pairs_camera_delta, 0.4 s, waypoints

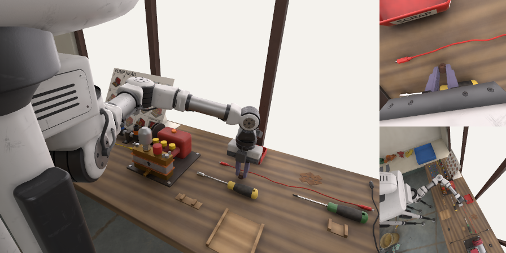R 191 171 832, 0 88 47, 86 24 -46, 17. Base. Camera 567, 0 -88 -47

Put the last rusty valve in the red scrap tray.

position x=+10 y=-59 z=+25 rotation rx=-0.2 ry=+0.1 rz=-0.1 grip=-7 | base forward=+0 left=+0 turn_left=-0.1
